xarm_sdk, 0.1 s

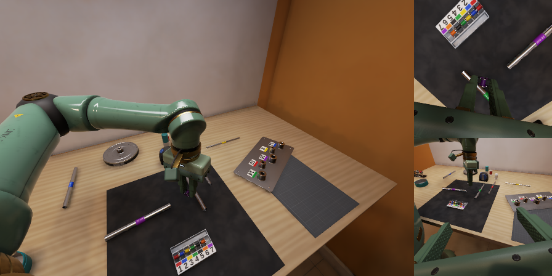R 372 -188 216, 27 90 -35, 96 -21 19, 110. L 414 215 93, -10 -2 -99, -3 100 -2, 20. Base. Camera 194 41 472, 72 37 -59, 46 -89 0
right.set_servo_cartesian([371.8, -188.1, 216.5, 150.8, -66.7, 104.7])
right.set_gripper_position(850)
left.set_servo_cartesian([414.3, 214.9, 92.9, -179.1, -5.8, -178.3])
left.set_gripper_position(153)
base.move(0.0, 0.0, 0.0)

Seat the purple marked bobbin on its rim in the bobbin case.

right.set_servo_cartesian([371.9, -188.3, 216.4, 150.8, -66.7, 104.8])
left.set_servo_cartesian([402.5, 190.3, 92.4, -178.9, -5.2, -187.8])
left.set_gripper_position(120)
base.move(0.3, 0.0, 0.0)
